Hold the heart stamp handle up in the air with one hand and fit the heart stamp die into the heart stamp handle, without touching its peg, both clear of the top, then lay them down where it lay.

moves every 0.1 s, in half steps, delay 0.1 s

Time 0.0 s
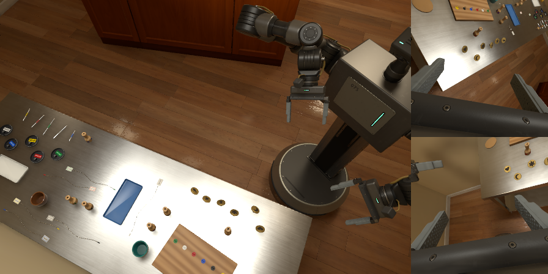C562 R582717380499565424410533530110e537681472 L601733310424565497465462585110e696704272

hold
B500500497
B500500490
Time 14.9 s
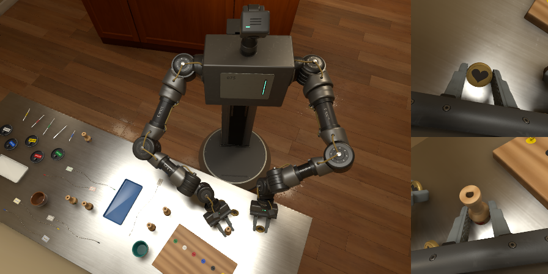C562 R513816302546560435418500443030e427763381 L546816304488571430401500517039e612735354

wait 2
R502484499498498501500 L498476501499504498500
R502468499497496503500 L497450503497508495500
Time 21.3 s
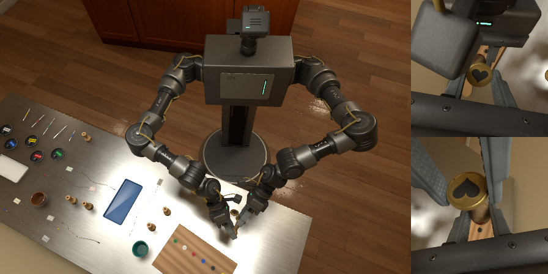C562 R516773293543564437498430428030e433722369 L520763303447562443516574566039e613695358

hold
hold
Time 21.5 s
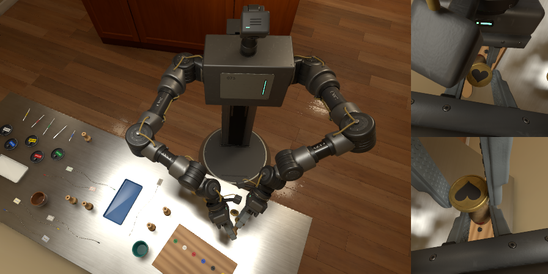C562 R515773293543565437498430428030e433722369 L519764302447562443516574566039e612696358

L502502499
L506492508
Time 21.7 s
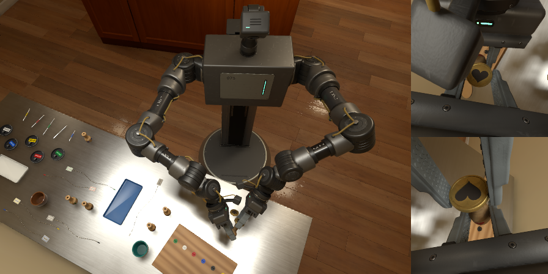C562 R515773293542565436498430428030e433722369 L519764302447562443516574566039e612696358

L509488513e504482507
L507488512500500500500e504482507
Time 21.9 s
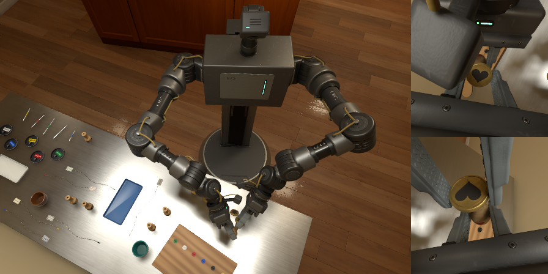C562 R516773293543564437499430428030e433721369 L520763303447562442516574566039e613695358

Le503488505
L501494504
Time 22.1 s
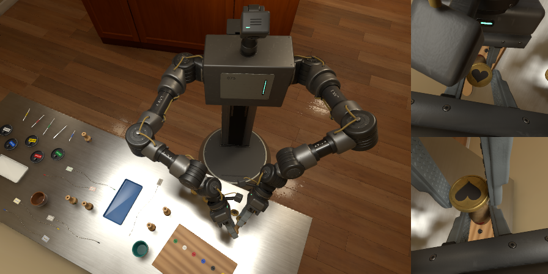C562 R517772294544564437499430429030e433721369 L521762304447562442516574566039e613694359

hold
hold
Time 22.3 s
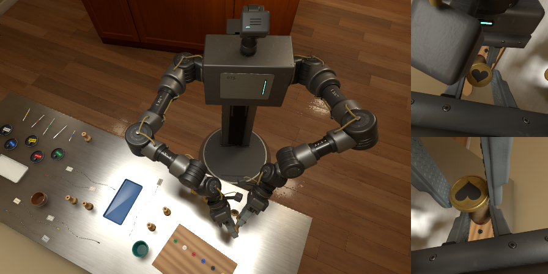C562 R517772295544564437499430428030e433721369 L521762304447562442516574566039e613693359

hold
L500500502
L497502497500500500515
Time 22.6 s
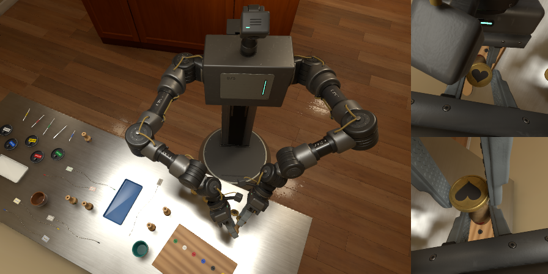C562 R517772294545564437499430428030e433721369 L521762304447563442516574566039e613693359

hold
hold
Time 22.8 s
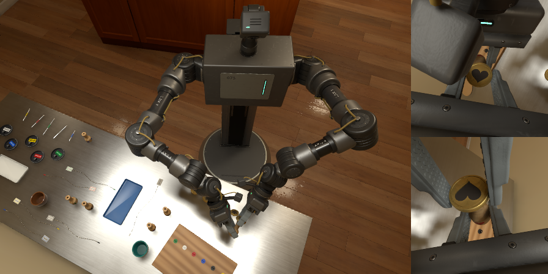C562 R517772294544564437499430428030e432721369 L521762304447562442516574566044e613693359

hold
hold
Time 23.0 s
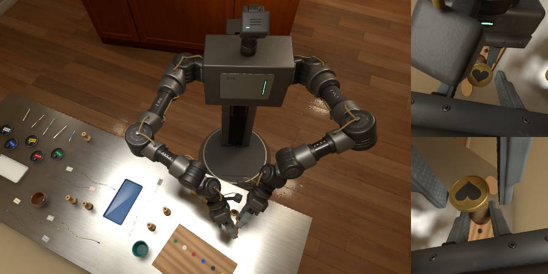C562 R517772294544564437499430428030e433721369 L520762303447563442516574566054e613693359

hold
hold
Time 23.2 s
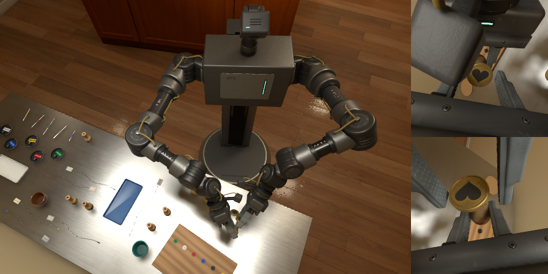C562 R517772294544564437499430428030e433721369 L520762303447563442516574566054e613693359

hold
L513486515
R500500502 L528468531
